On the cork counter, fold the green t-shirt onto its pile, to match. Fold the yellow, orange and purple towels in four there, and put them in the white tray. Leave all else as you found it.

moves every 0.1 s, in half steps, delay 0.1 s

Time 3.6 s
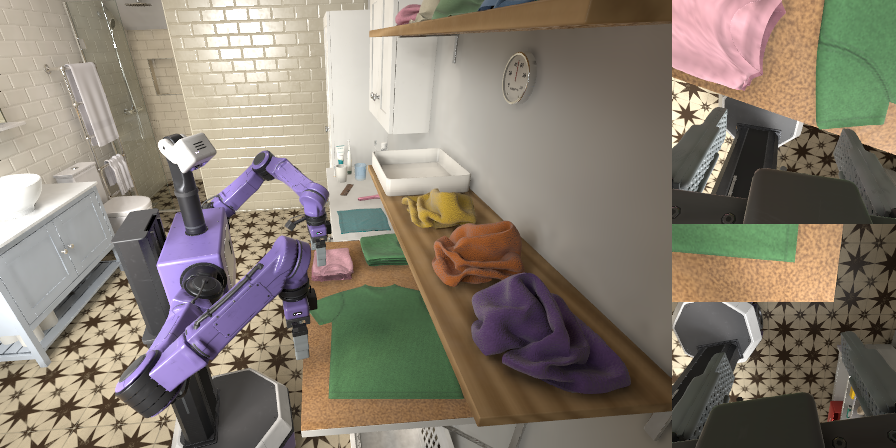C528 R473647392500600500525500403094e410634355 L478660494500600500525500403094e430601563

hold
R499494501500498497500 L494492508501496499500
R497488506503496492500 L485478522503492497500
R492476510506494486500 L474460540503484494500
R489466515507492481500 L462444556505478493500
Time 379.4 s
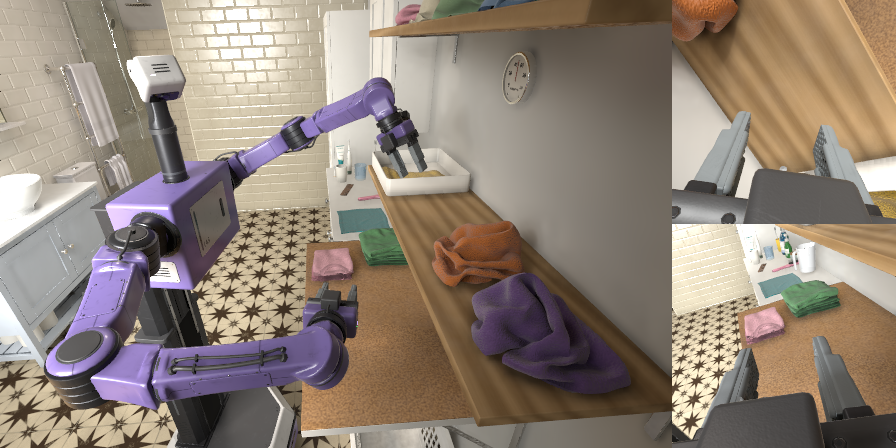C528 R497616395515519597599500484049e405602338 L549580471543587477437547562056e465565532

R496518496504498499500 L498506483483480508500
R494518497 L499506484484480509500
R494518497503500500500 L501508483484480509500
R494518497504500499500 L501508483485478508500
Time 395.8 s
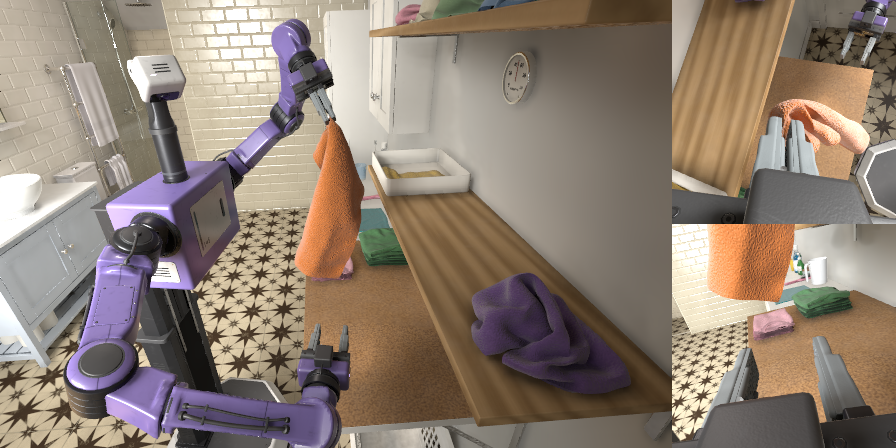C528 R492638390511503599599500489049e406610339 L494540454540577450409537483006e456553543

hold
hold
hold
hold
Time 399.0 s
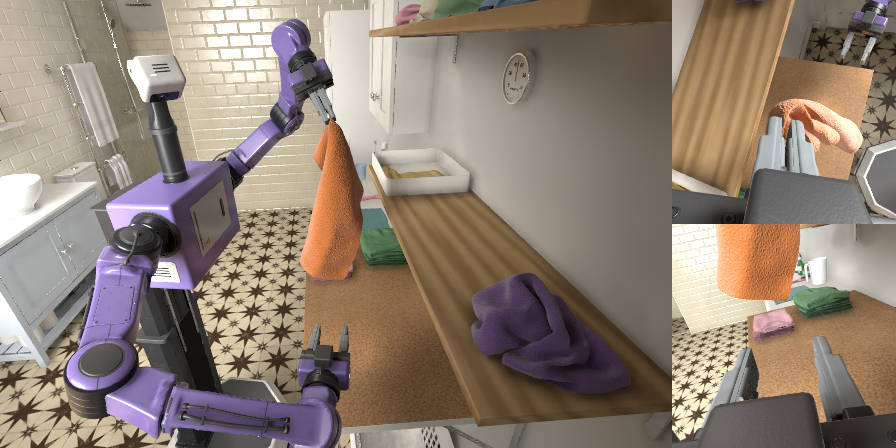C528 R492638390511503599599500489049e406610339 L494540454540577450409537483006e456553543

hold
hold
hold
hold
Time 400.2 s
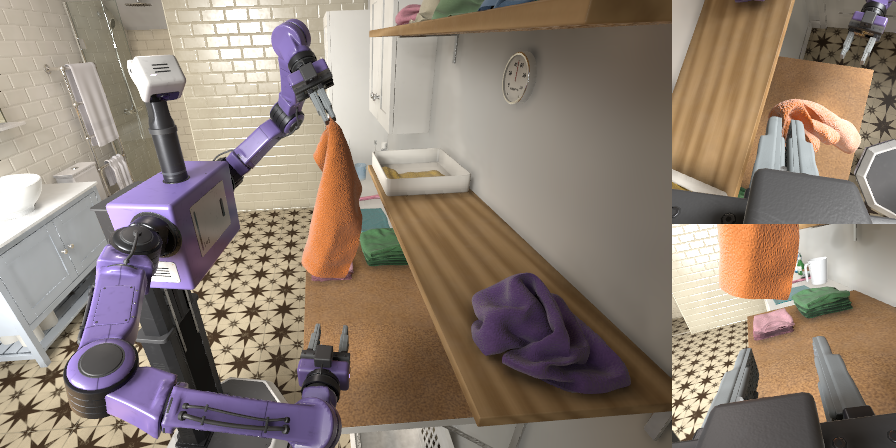C528 R492638390511503599599500489049e406610339 L494540454540577450409537483006e456553543

hold
hold
hold
hold
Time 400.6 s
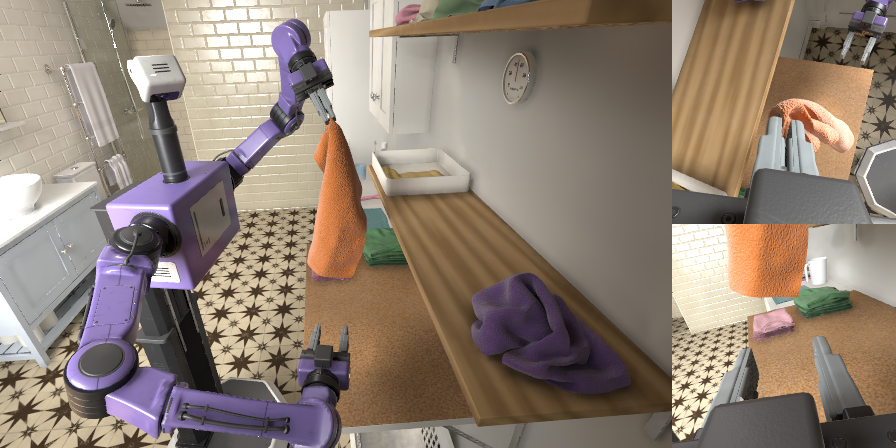C528 R492638390511503599599500489049e406610339 L494540454540577450409537483006e456553543

hold
hold
hold
hold
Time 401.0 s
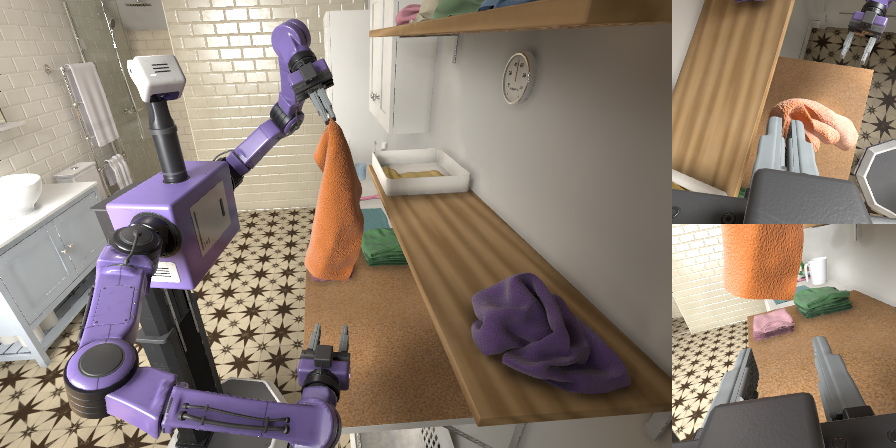C528 R492638390511503599599500489049e406610339 L494540454540577450409537483006e456553543

L499500501504506496500
L499500501509514492500
L499500501516522485500
L497498500519528483500
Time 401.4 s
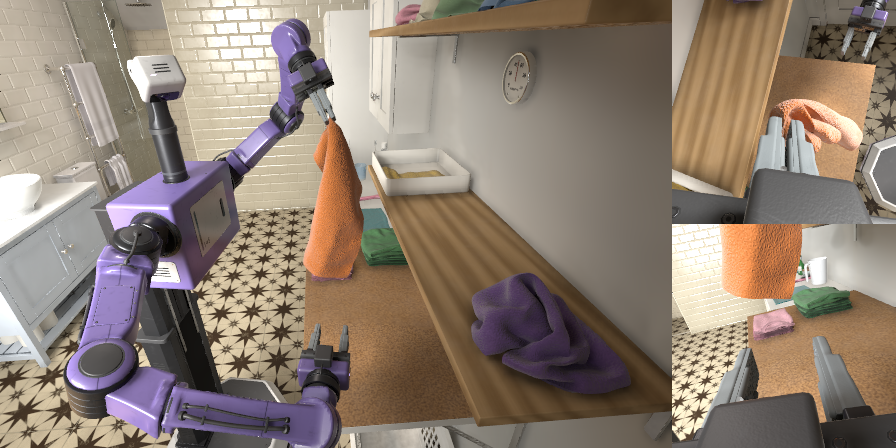C528 R492638390511503599599500489049e406610339 L494540454540577451409541491006e456552543

L497498500521532478500
L497498500521534478500
L499498501521534478500
L499498501522534480500
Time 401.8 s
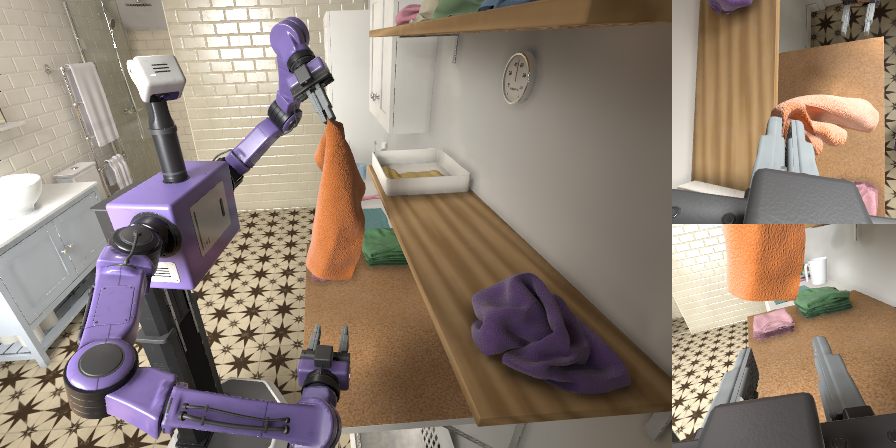C528 R492638390511503599599500489049e406610339 L494540454540578453416552515006e454550542

L500498500522534480500
L500498500522534480500
L499498501522534480500
L499498501522534480500
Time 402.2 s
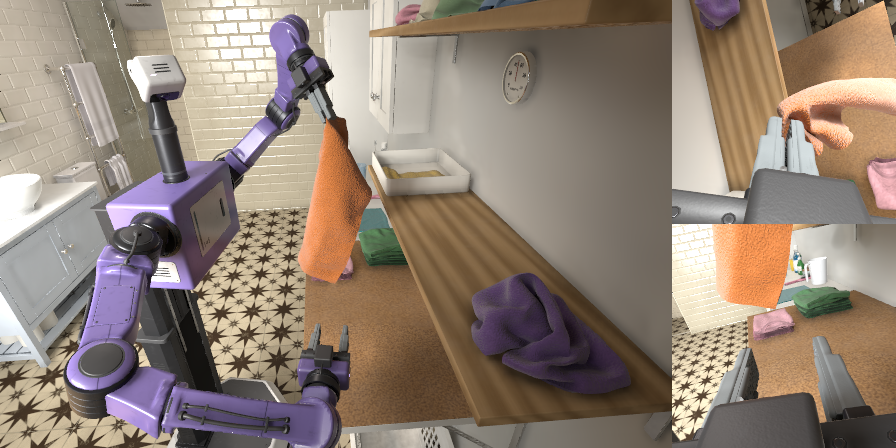C528 R492638390511503599599500489049e406610339 L494540454540580455427558536006e453549542

L499498501522534480500
L499498501522536480500
L499498501524536481500
L499498501522536483500
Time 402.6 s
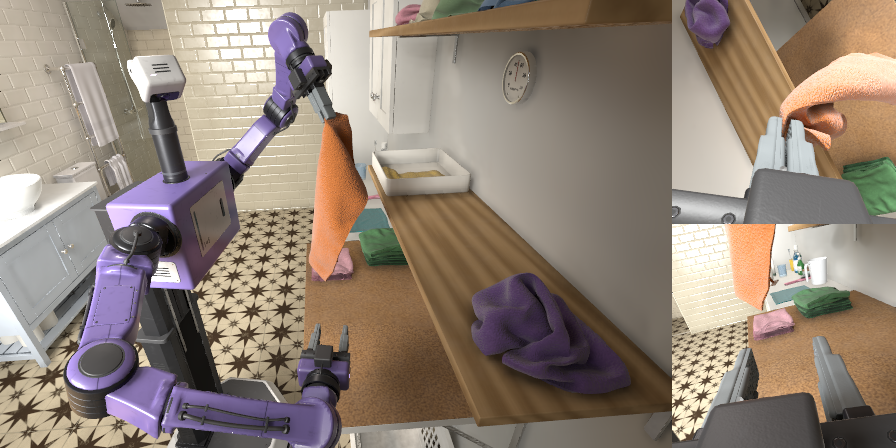C528 R492638390511503599599500489049e406610339 L494539454541581458444559558006e452547541

L497498500522534483500
L497498500522534483500
L497500500522536483500
L500498500522536483500
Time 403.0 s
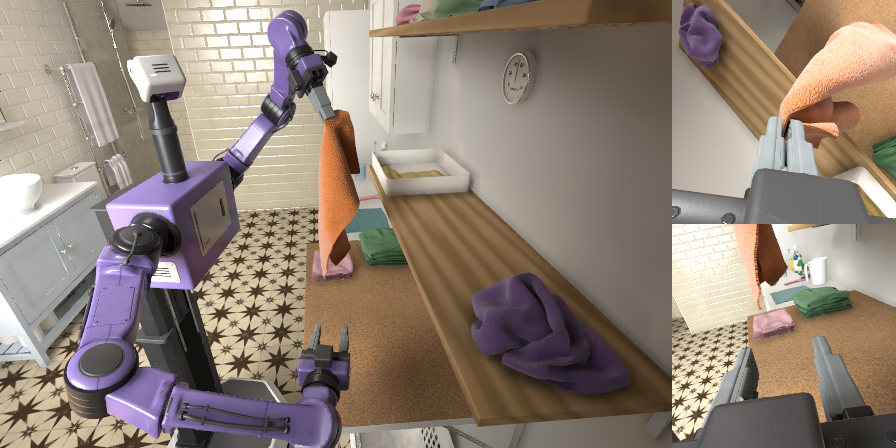C528 R492638390511503599599500489049e406610339 L493539454540583461467553578006e450545539

L500498500522536483500
L499498501522536483500
L499498501521536484500
L499498501521536484500
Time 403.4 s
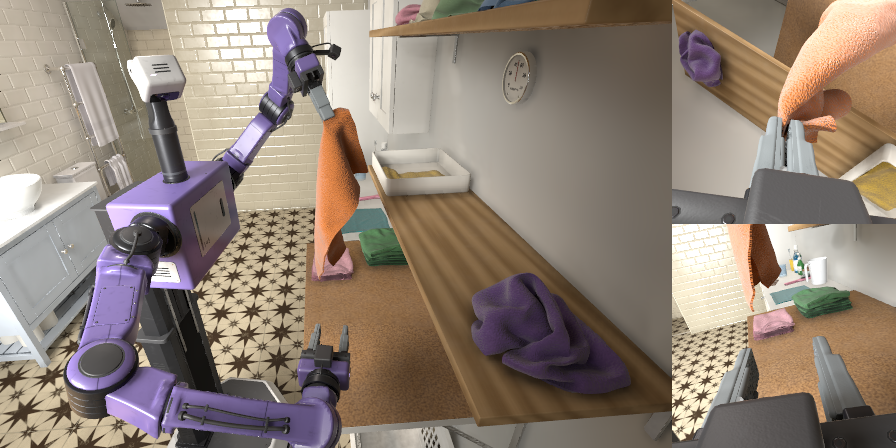C528 R492638390511503599599500489049e406610339 L493539454540584463488545588006e449544538

L499498501522536486500
L499498501522536486500
L499498501522536486500
L499498501521538484500
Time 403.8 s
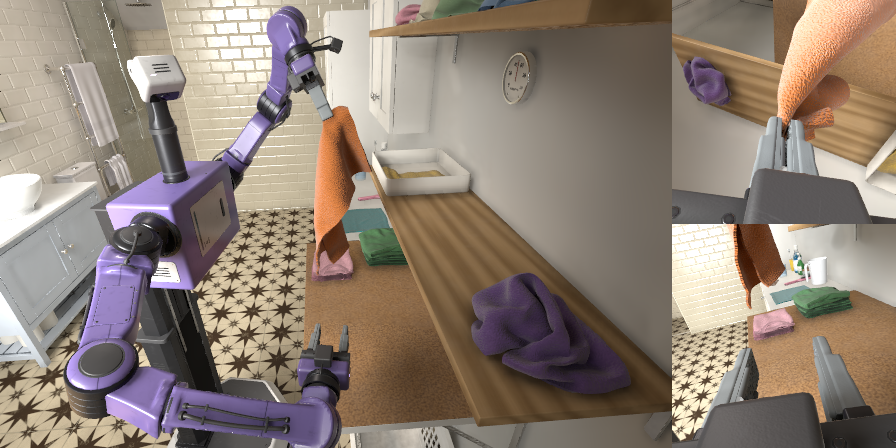C528 R492638390511503599599500489049e406610339 L493539454540585465512533594006e448543537

L499498501522538486500
L499498501522538486500
L497498500522536486500
L499498499521538487500
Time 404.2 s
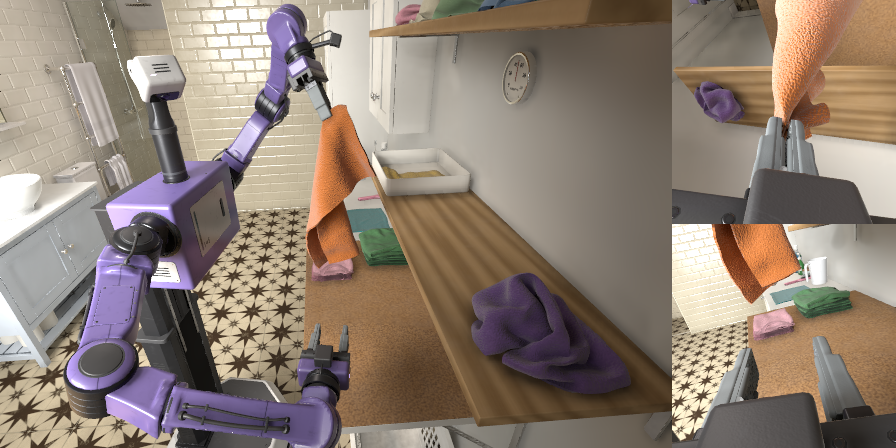C528 R492638390511503599599500489049e406610339 L493539455540586467539516591006e446541535

L499498499521538487500
L500498500521538487500
L499498501521538487500
L499498501521538487500
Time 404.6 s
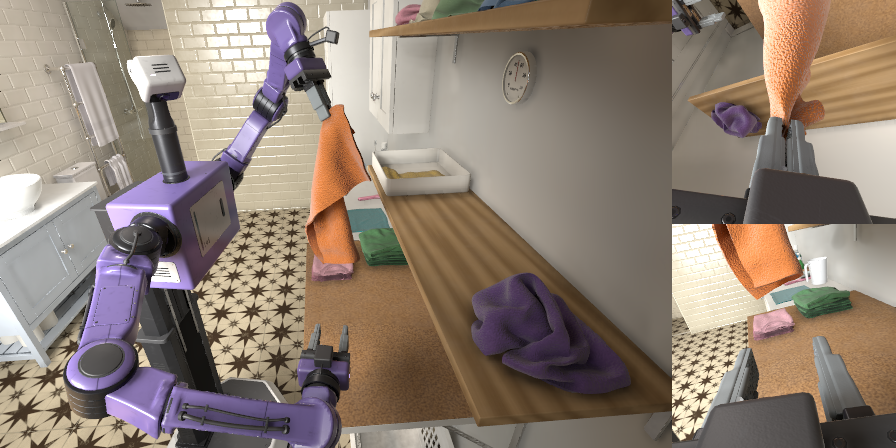C528 R492638390511503599599500489049e406610339 L493538454539587469557503582006e446540534

L499498501522538488500
L499498501522538488500
L499498501518532490500
L499498501513526491500
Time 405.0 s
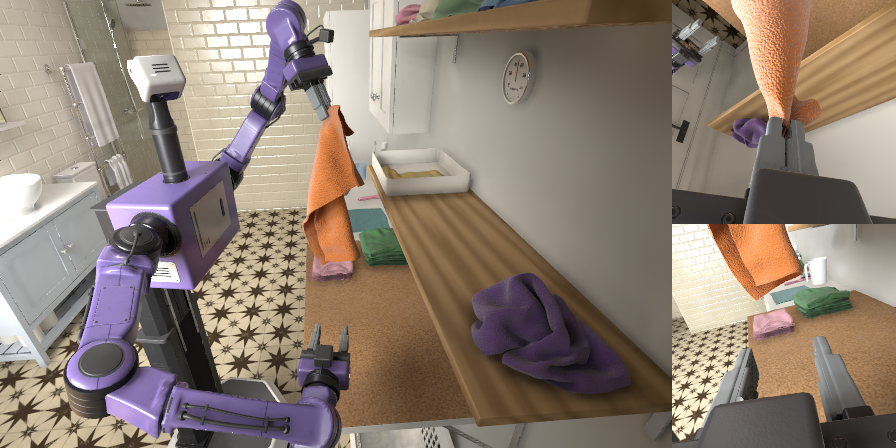C528 R492638390511503599599500489049e406610339 L493538454538588472576488564006e444539532

L499500501509516495500
hold
hold
hold
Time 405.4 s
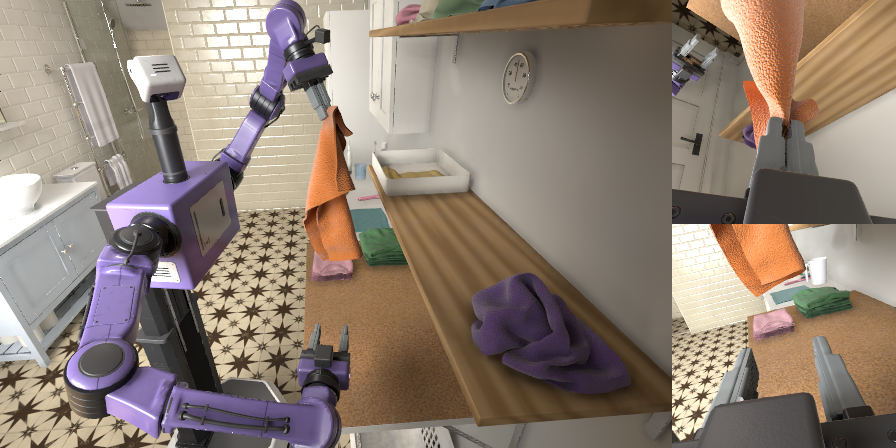C528 R492638390511503599599500489049e406610339 L493538455538588472580484558006e444539532

hold
hold
hold
hold
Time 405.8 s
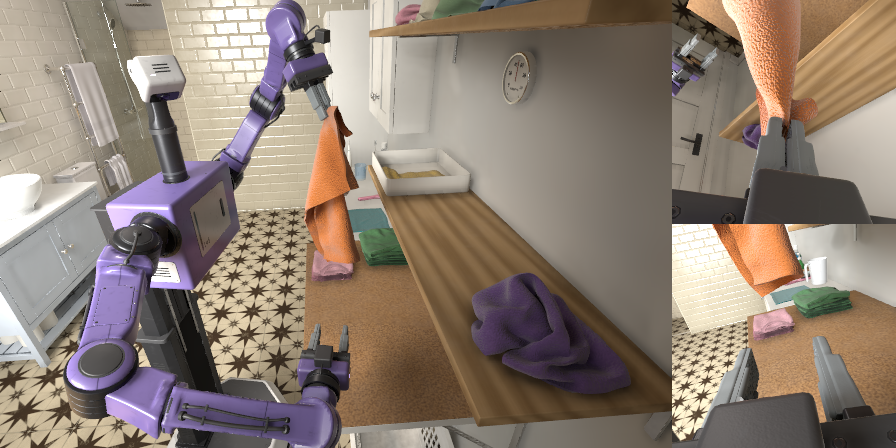C528 R492638390511503599599500489049e406610339 L493538455538588472580484558006e444539532

hold
hold
hold
hold
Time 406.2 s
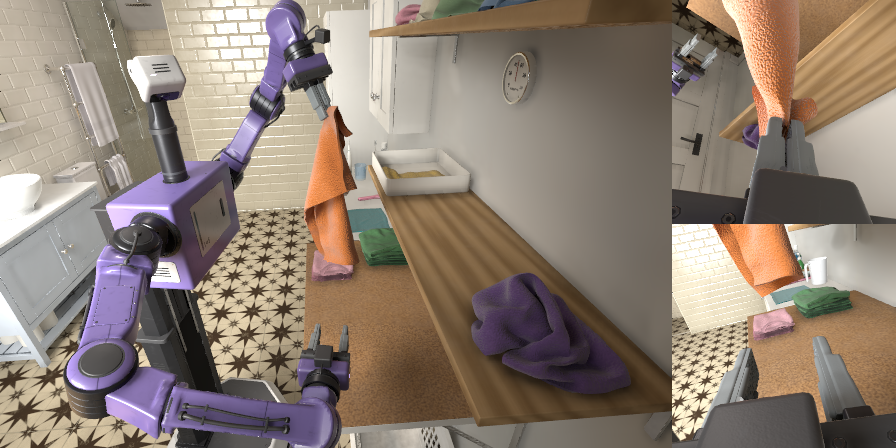C528 R492638390511503599599500489049e406610339 L493538455538588472580484558006e444539532

hold
hold
hold
hold
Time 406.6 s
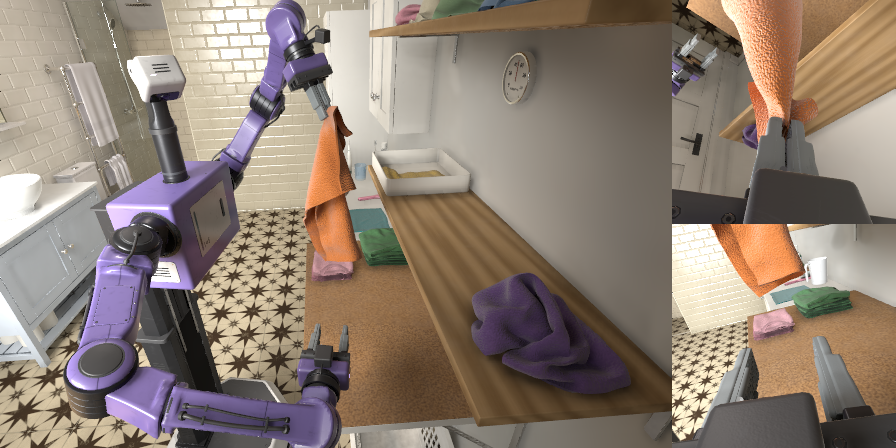C528 R492638390511503599599500489049e406610339 L493538455538588472580484558006e444539532

hold
hold
hold
hold
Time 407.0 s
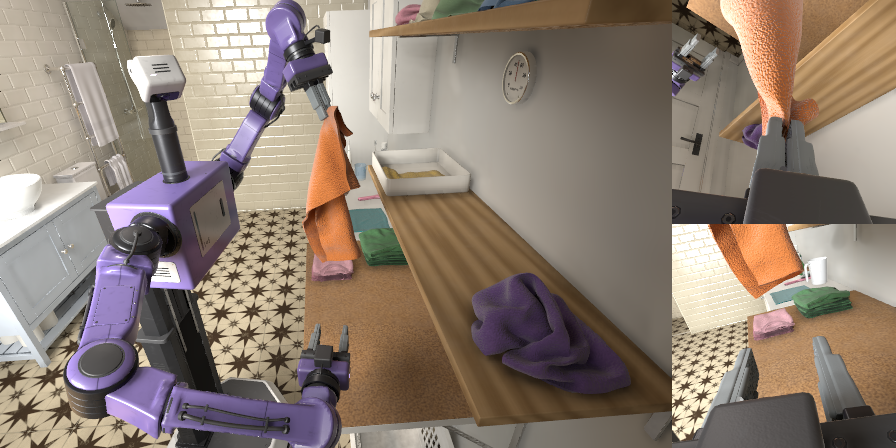C528 R492638390511503599599500489049e406610339 L493538455538588472580484558006e444539532

hold
hold
hold
hold
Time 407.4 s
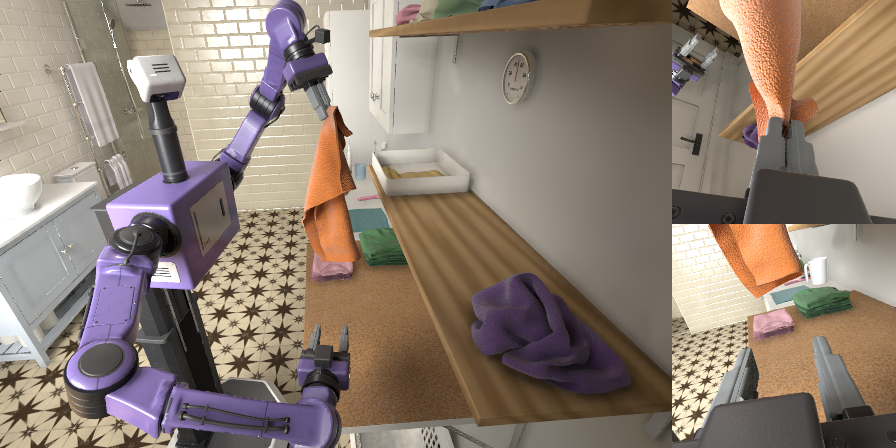C528 R492638390511503599599500489049e406610339 L493538455538588472580484558006e444539532

hold
hold
hold
hold
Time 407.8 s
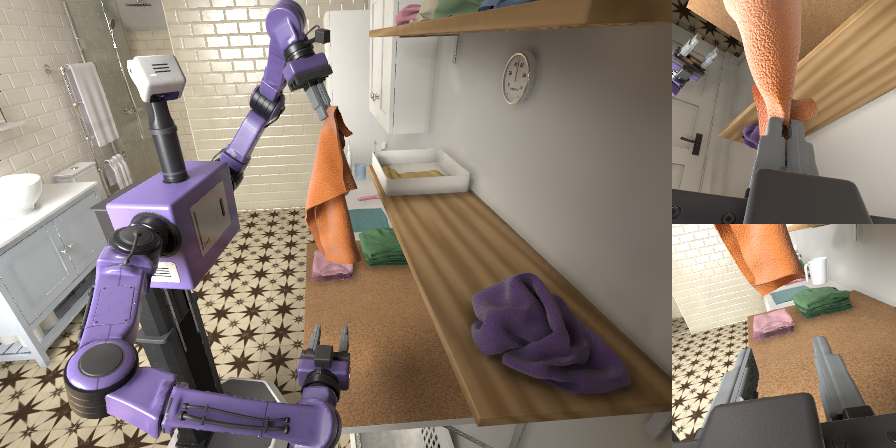C528 R492638390511503599599500489049e406610339 L493538455538588472580484558006e444539532

hold
hold
hold
hold
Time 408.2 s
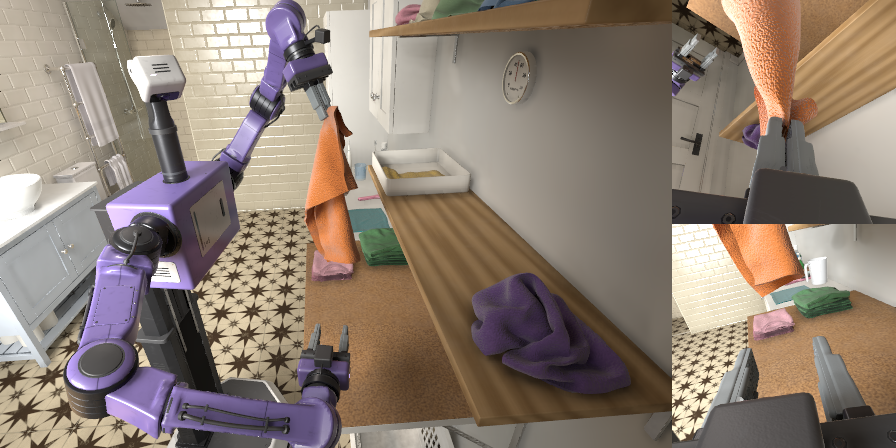C528 R492638390511503599599500489049e406610339 L493538455538588472580484558006e444539532

hold
hold
hold
hold
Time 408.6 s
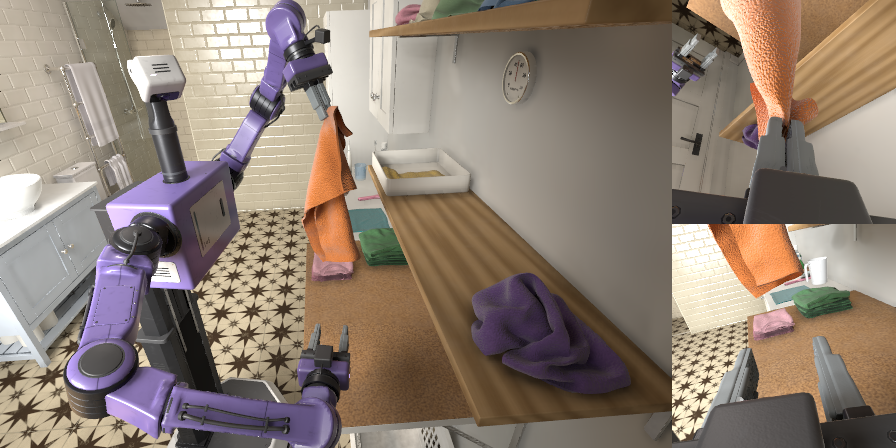C528 R492638390511503599599500489049e406610339 L493538455538588472580484558006e444539532

hold
hold
hold
hold
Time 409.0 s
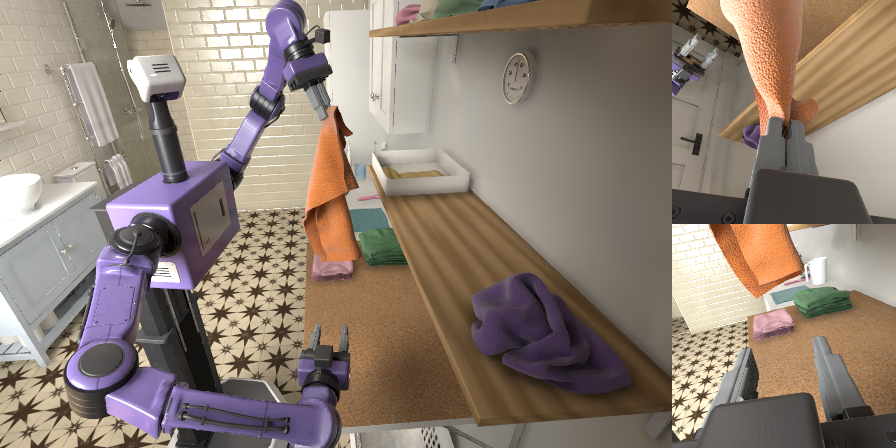C528 R492638390511503599599500489049e406610339 L493538455538588472580484558006e444539532

hold
hold
hold
hold
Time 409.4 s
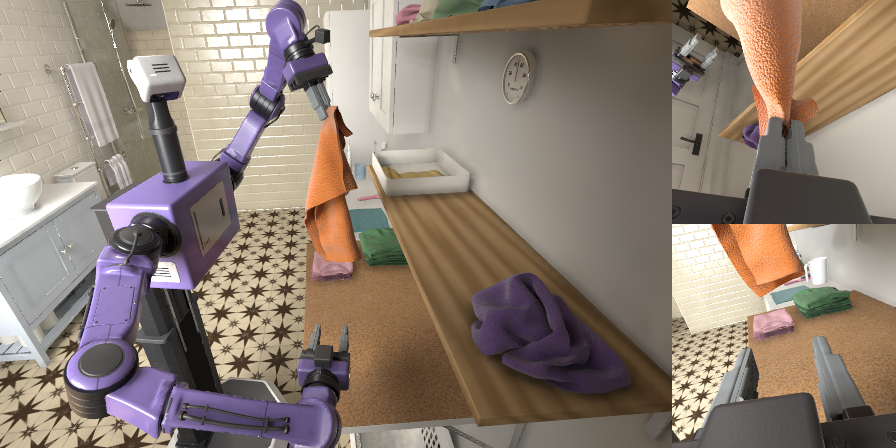C528 R492638390511503599599500489049e406610339 L493538455538588472580484558006e444539532

hold
hold
hold
hold
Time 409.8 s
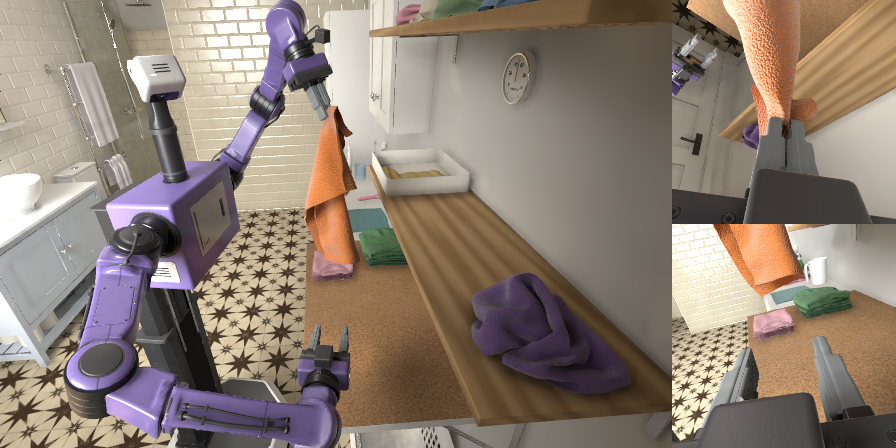C528 R492638390511503599599500489049e406610339 L493538455538588472580484558006e444539532

hold
hold
hold
hold
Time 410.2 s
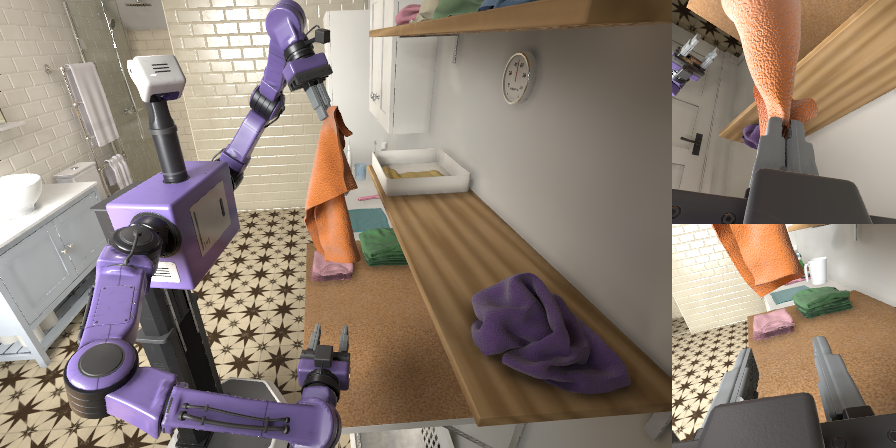C528 R492638390511503599599500489049e406610339 L493538455538588472580484558006e444539532

hold
hold
hold
hold
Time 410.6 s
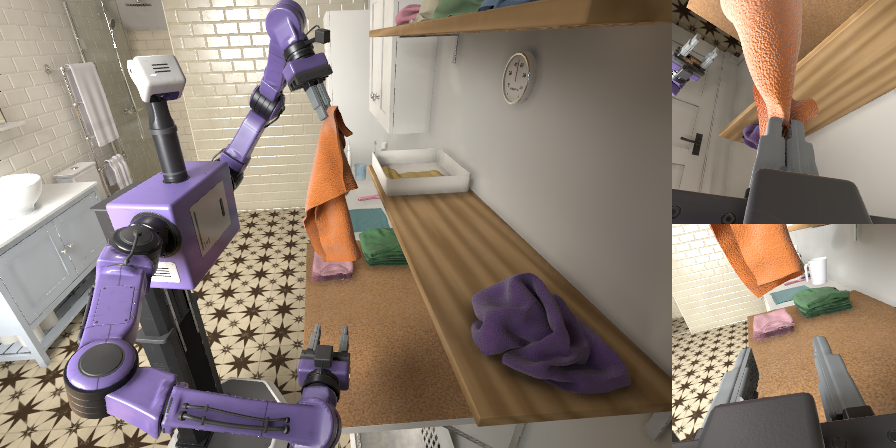C528 R492638390511503599599500489049e406610339 L493538455538588472580484558006e444539532

hold
hold
R494500511500504500507
R488502522499510501500
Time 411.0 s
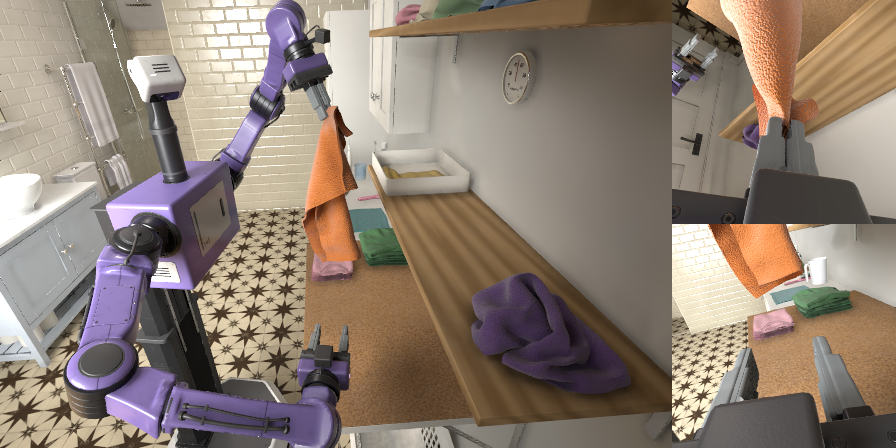C528 R492638390512503599599500488051e406610339 L493538455538588472580484558006e444539532

R478504536497516500500 L497498500
R472506544496520501500
R469504549496522501500
R468506551496522501500
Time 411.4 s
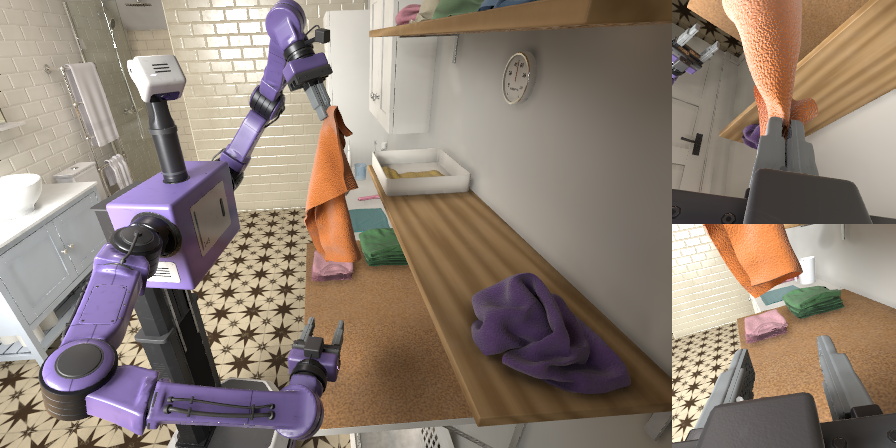C528 R489639396521505598598500479056e400607337 L492538454538588472580484558006e444539531

R468506551496522501500
R469506549496522501500
R469506549496522501500
R469506549496522501500
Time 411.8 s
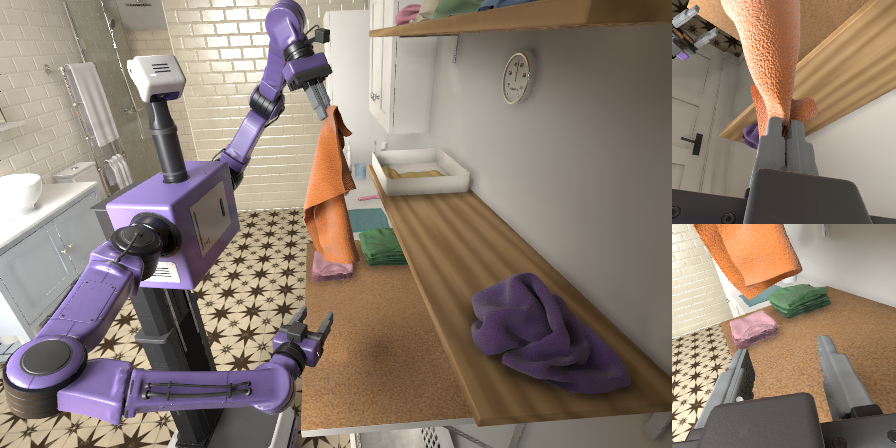C528 R483640406536508593593500464056e388603335 L493538454538588473580484558006e444539531

R468506551497522503500
R469506549499522501500
R474504543497520500500
R478504533497516500500
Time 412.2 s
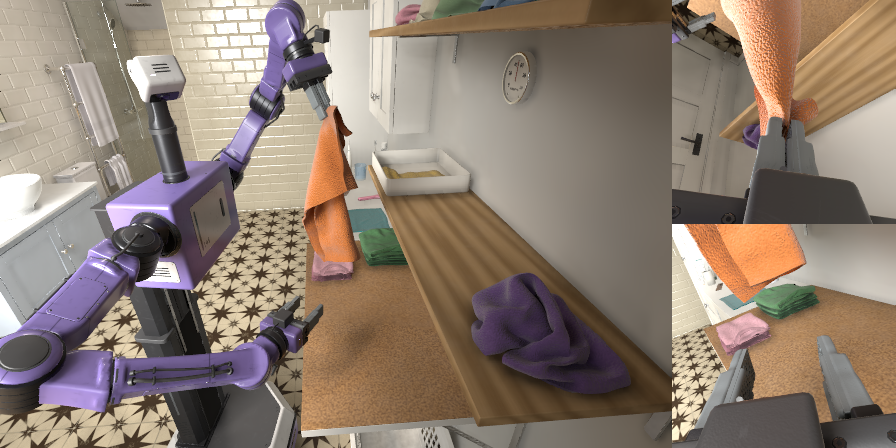C528 R478641414547509588588500453056e383600335 L492538454538588473580484558006e444539531

R488502519
hold
hold
hold
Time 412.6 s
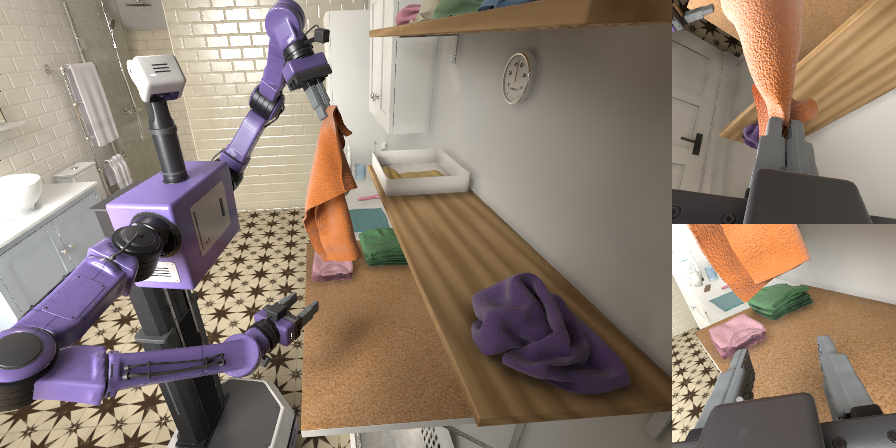C528 R476641417552510585585500448056e380599335 L492538454538588472580484558006e444539532

hold
hold
hold
hold
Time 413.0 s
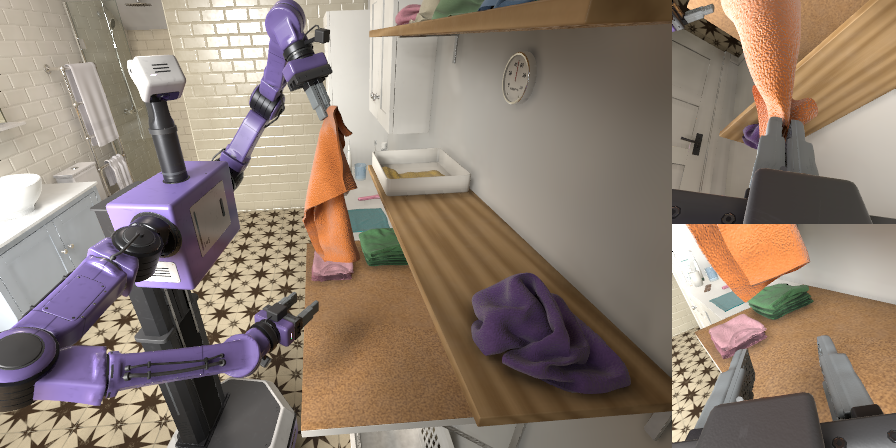C528 R476641417551510585586500448056e380599335 L492538454538588472580484558006e444539532

hold
hold
hold
hold
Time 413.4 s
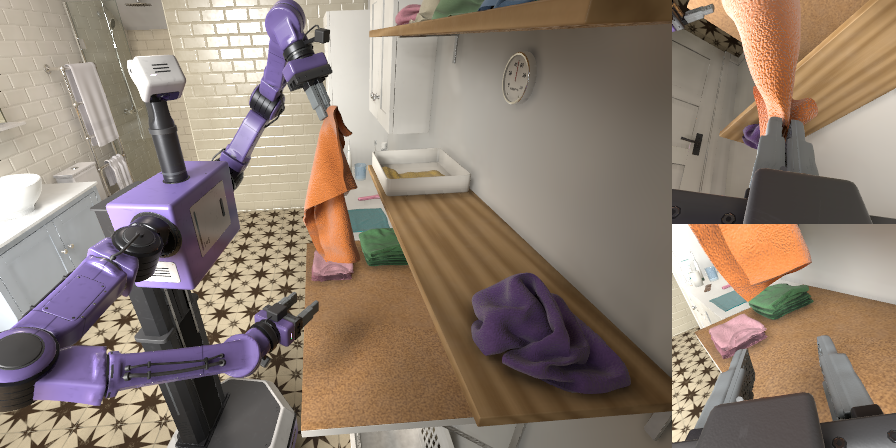C528 R476641417551510585586500448056e380599335 L492538454538588472580484558006e444539532

hold
hold
hold
hold
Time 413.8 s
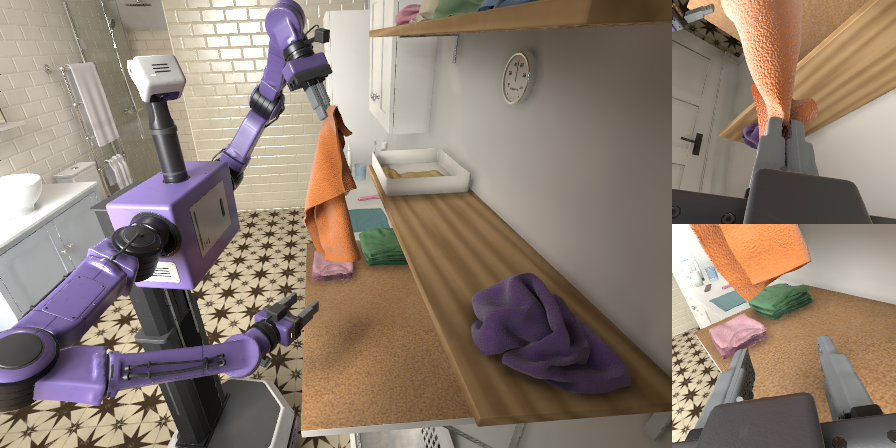C528 R476641417551510585586500448056e380599335 L492538454538588472580484558006e444539532

hold
R499500501501500499493 L500500500497496503500
R500502503504498499500 L499500501496492504500
R501504504506496497500 L499498501491486505500
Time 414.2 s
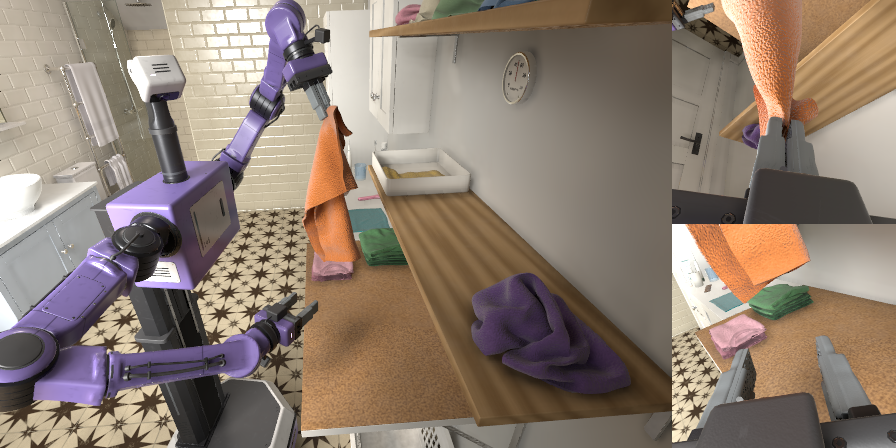C528 R475641417551510585586500448049e380599335 L492538454538588472579485559006e444539531

R503506506509494498495 L499498501490480507500
R501506507509492495500 L500498500485472508500
R503506506510492496500 L500498500482466510500
R503506506509492495500 L500498500481464512500
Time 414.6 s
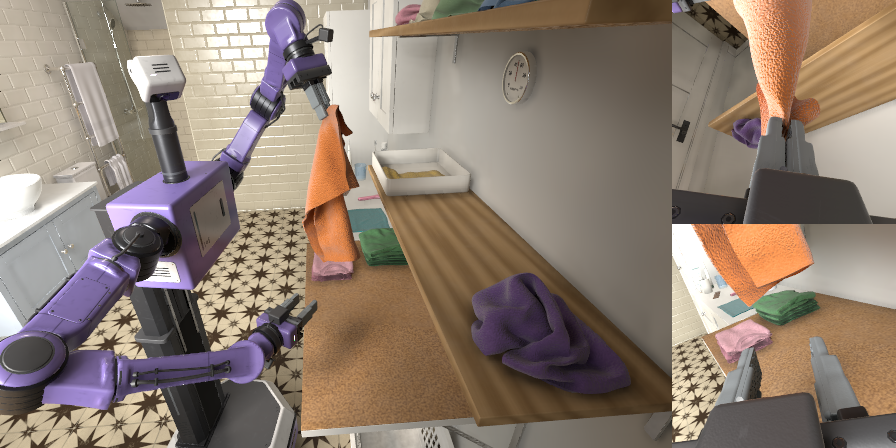C528 R476643418548504588588500452044e384602335 L492538454538588471569494572006e444539532

R504504507509492498500 L500498500481464512500
R502504509507492496500 L501498501481464512500
R501504507510492496500 L501498501481464512500
R501506507510492496500 L499498501481464512500
